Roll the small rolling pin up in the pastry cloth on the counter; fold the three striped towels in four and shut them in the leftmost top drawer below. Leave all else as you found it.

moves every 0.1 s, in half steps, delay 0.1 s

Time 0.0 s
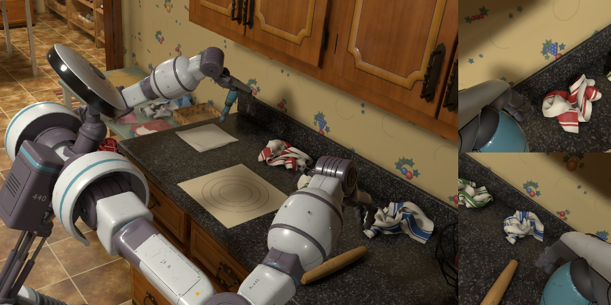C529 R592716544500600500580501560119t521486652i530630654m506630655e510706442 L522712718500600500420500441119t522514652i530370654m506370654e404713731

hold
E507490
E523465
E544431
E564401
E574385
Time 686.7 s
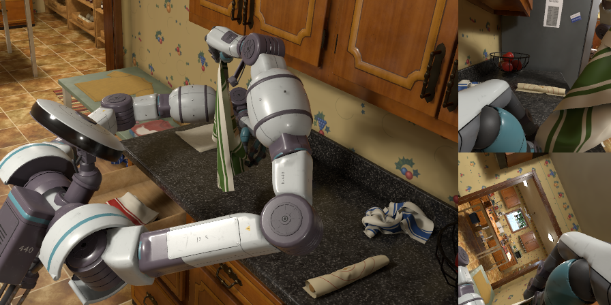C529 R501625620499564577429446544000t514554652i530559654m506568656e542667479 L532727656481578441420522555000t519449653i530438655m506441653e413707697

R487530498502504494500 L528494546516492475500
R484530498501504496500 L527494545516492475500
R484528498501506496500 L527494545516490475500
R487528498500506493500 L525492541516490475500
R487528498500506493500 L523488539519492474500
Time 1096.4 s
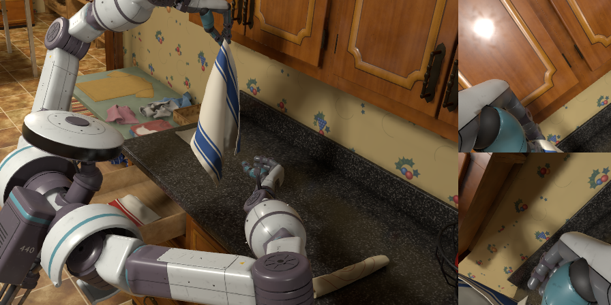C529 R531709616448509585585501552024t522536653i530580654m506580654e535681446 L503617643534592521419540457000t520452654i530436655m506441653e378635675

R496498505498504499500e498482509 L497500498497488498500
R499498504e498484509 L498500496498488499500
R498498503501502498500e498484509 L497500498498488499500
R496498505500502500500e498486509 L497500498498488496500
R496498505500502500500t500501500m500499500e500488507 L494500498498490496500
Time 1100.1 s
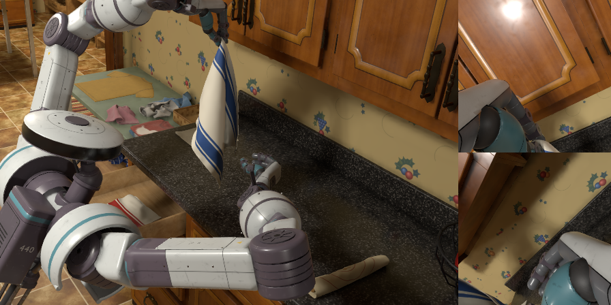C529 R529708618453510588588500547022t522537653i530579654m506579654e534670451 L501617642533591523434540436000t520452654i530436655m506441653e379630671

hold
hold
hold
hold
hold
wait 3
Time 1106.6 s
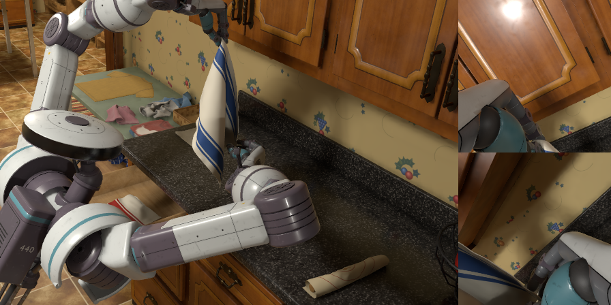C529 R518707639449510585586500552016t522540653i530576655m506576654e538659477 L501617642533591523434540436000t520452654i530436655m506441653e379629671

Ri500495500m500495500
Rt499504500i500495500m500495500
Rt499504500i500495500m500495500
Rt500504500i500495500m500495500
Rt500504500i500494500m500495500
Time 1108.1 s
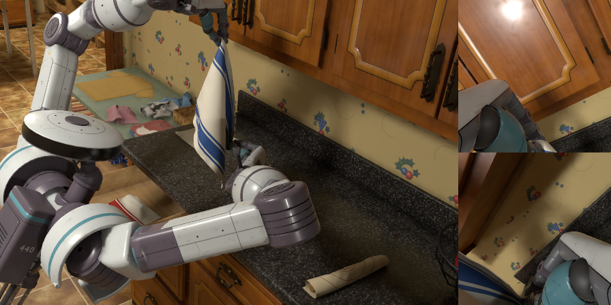C529 R518707639449510585586500552000t521550653i530564655m505559653e538659477 L501617642533591523434540436000t520452654i530436655m506441653e379629671

hold
hold
hold
hold
hold
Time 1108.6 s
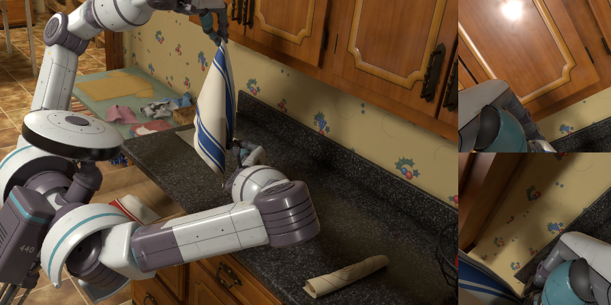C529 R518707639449510585586500551000t523549654i531564655m508560654e538659477 L501617642533591523434540436000t520452654i530436655m506441653e379629671

hold
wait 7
R504500491498496496500 L497506500501502498500
R509502482495490494500 L493512502
R513502475493488490500 L492516504501502498500
R513504472493488490500 L492518504501504498500
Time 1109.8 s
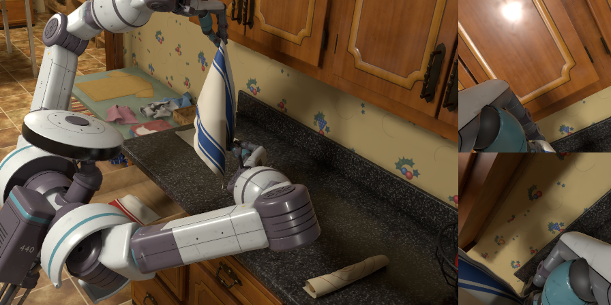C529 R519707637446513584584499554000t523549654i531564655m508560654e538661474 L500618643534591524434541437000t520452654i530436655m506441653e378630672

R513502472493488490500 L491520506
R512504474493488490500 L490520507500504500500
R513502472491486488500 L488522506501504498500
R514502471491484488500 L487524508501504498500
R514500471491484486500 L487524508501504498500
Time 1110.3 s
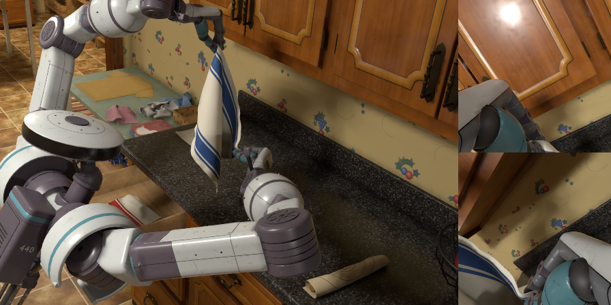C529 R521708631440522577578495562000t523549654i531564655m508560654e538669463 L498622644536590523433542439000t520452654i530436655m506441653e374634675

R513500470491484486500 L487524508501504498500e484524518
R513498470491484486500 L486526509501504498500
R513500470491484486500 L484528511501504498500
R510496470492484484500e501540478 L483528512501504498500
R507496470491486481500e497522480 L482530511501504498500
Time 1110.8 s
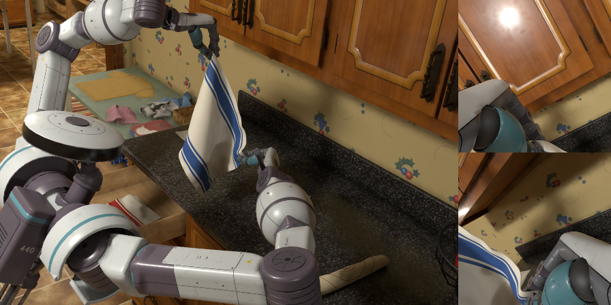C529 R525709622433537564567492574000t523549654i531564655m508560654e540687453 L494630646539589524431545443000t520452654i530436655m506441653e368640680

R505494469493490480500 L480530513501506498500
R507494468493492475500 L479532515503506500500
R508490466495492474500 L479534515503506500500
R507488468495492474500 L479534515501504498500
R505488469495494474500 L478534516501504498500e472538521
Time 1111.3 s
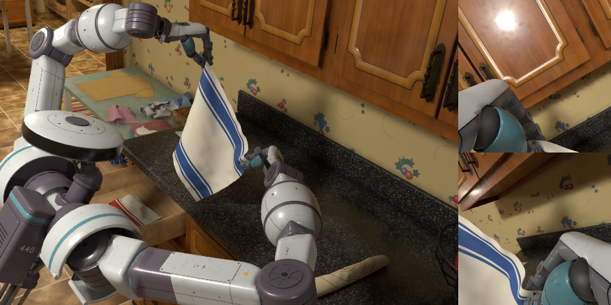C529 R527708613437554556558484580000t523549654i531564655m508560654e538689448 L490638650541588524429547447000t520452654i530436655m506441653e361647685

R501486471495494474500 L477534518501506498500
R498486476495494474500 L476534519501506498500
R494484481495494474500 L475534521501506498500
R488482486496500472500 L476534519504506498500
R484480488497506473500 L475536521504506498500
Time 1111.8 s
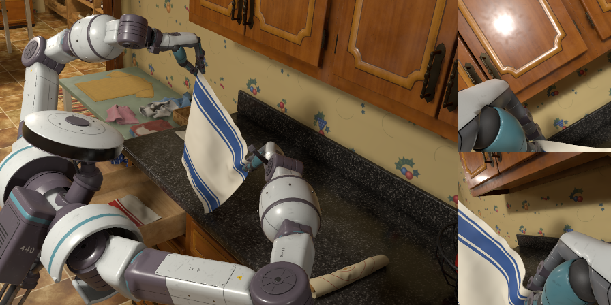C529 R527706606449570550549475584000t523549654i531564655m508560654e535686443 L484647654543587523428549451000t520452654i530437655m506441653e352657689

R483478490497510473500 L473536520501506498500
R483476490497510473500 L472534521501506498500
R483474492497512473500 L473534523501506498500
R484474491499512474500 L475534524501504498500e463550513
R484474491498512476500 L475534524501504498500
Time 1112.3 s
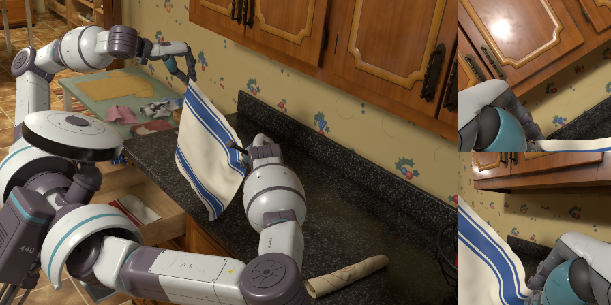C529 R524700603471580552548465581000t523550654i531563655m508560654e530677439 L477656660546586523426552456000t520452654i530437655m506441653e341667692

R484472491498512476500 L475532524501506498500
R485472494498512476500 L473530523504506498500
R482474494498512476500 L472530524
R480476497497514480500 L472530524501504498500
R480474500498516483500 L474530525501506498500
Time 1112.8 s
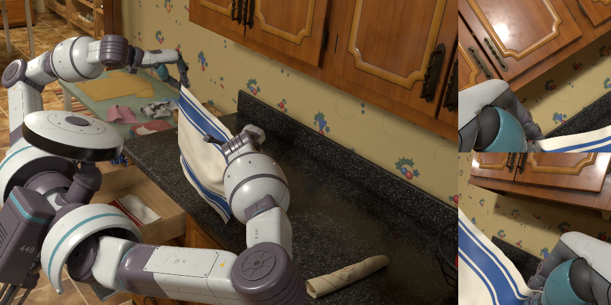C529 R522694602492585553548457576000t523550654i531563655m508560654e526670438 L471663665549584523426554460000t520452654i530437655m506441653e331679694

R479474505497516483500 L475530524501506498500
R478474506499516482500e495460526 L475528524501504498500
R477476508498516483500e495456531 L475526524501504498500
R477478511496514485500 L476524522501504498500
R476480512496514485500 L476524522501504498500
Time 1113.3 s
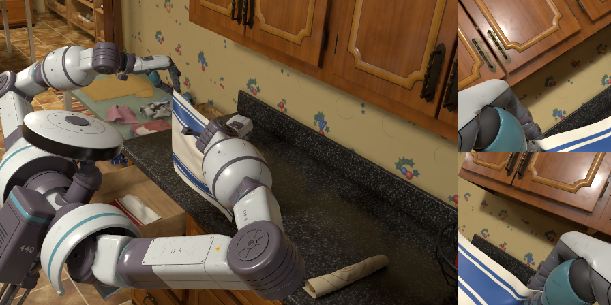C529 R517687602514585551551450570000t523550654i531563655m508560654e524660443 L464671672551583522425556464000t520452654i530437655m506441653e320691692

R475478514496514485500 L479522522501504498500
R475478514498512486500 L479522522501504498500
R478480513498512486500 L480520520503504500500
R479482512497512488500 L480520520
R480482510498510489500 L482516517501502498500
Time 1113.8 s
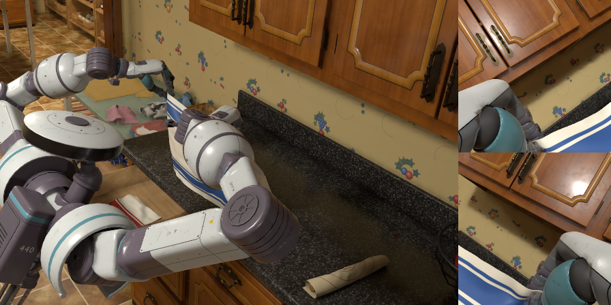C529 R512682605530583546552445565000t523550654i531563655m508560654e521647453 L459677677553582522424557468000t520452654i530437655m506441653e312700689

R488488506 L490510510
R496496502500504497500
L502500497
hold
hold
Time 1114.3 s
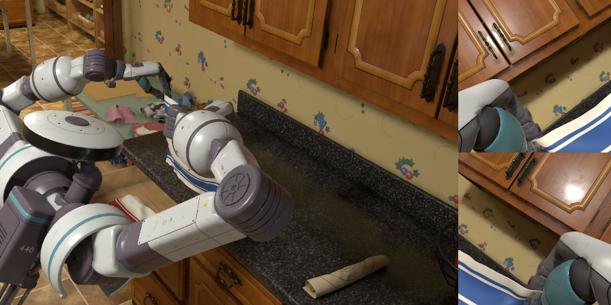C529 R509679606537582544553443563000t523550654i531563655m508560654e518640458 L456679679554582522425558469000t520452654i530437655m506441653e309704688

hold
L499498502
L499498502
hold
hold
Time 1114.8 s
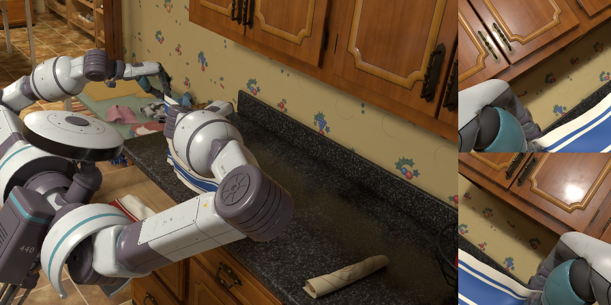C529 R509679606537582544553443563000t523550654i531563655m508560654e518640458 L456679679554582522425558469000t520452654i530437655m506441653e309704688

E500501
E500516
E500542
E500568
E500578
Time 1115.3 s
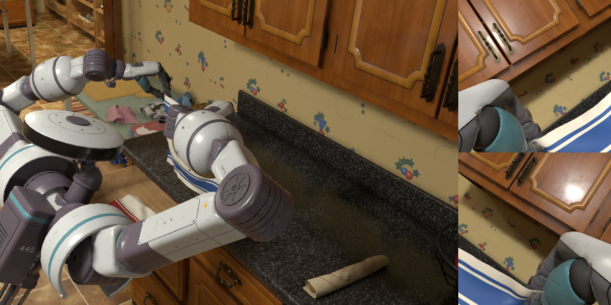C529 R510679606537582544553443563000t523550654i531563655m508560654e518640458 L456679679554582522425558469000t520452654i530437655m506441653e309704688

E500563
hold
hold
hold
hold
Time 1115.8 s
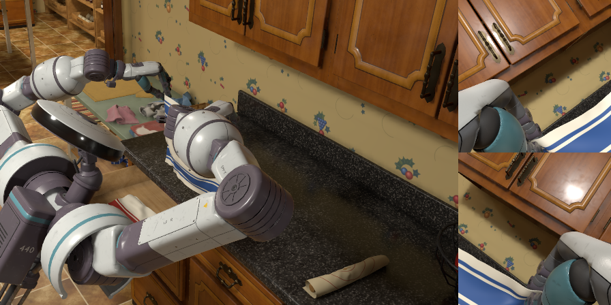C529 R510679606537582544553443563000t523550654i531563655m508560654e518640458 L456679679554582522425558469000t520452654i530437655m506441653e309704688

hold
hold
hold
hold
hold
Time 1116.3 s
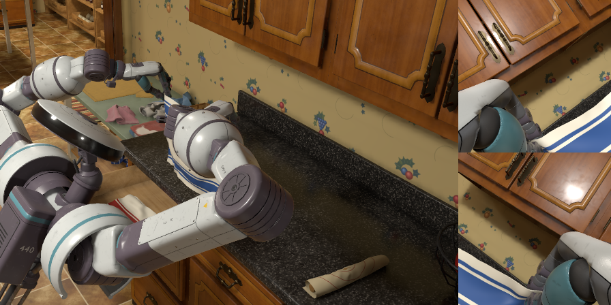C529 R510679606537582544553443563000t523550654i531563655m508560654e518640458 L456679679554582522425558469000t520452654i530437655m506441653e309704688

hold
hold
hold
hold
hold
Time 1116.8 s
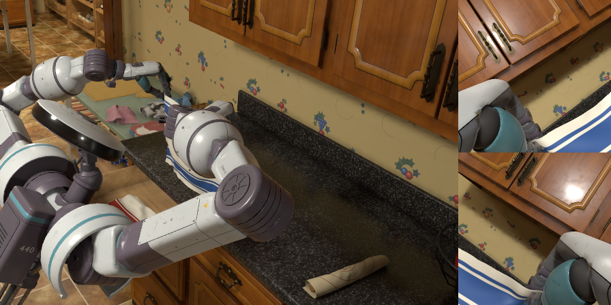C529 R510679606537582544553443563000t523550654i531563655m508560654e518640458 L456679679554582522425558469000t520452654i530437655m506441653e309704688

hold
hold
hold
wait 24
R500502500 L500502500503498502500
R500504500 L500502500506496502500
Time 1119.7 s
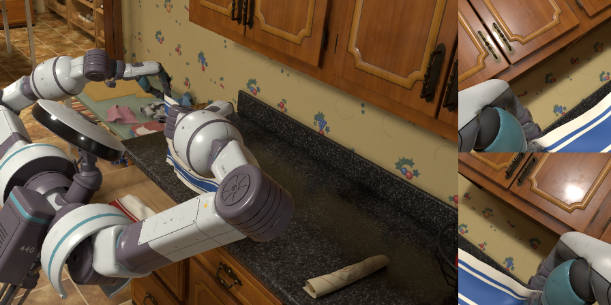C529 R510679606537582544553443563000t523550654i531563655m508560654e518640458 L456679679554582522425558469000t520452654i530437655m506441653e309704688

R501504498 L500502497508494503500
R501504498 L500502497509494504500
R501504498 L500502497509492504500
R501506498 L500504500511492506500
R501506498 L501504498512492504500
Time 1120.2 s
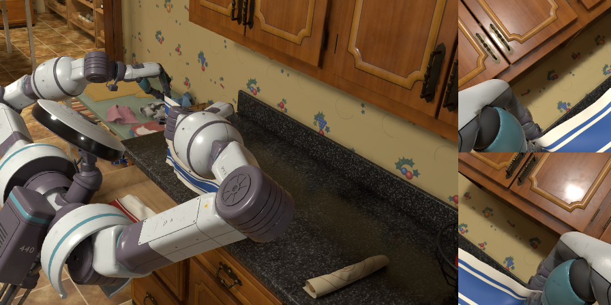C529 R510680606537582544553443563000t523550654i531563655m508560654e518641458 L456680679550581530424558469000t520452654i530437655m506441653e310702689

R501506498 L501504498512492504500
R500506500 L501504498512492504500
R500506500 L501502498511490506500
R500504500 L501502498511492506500
R501504498 L500502497509492504500
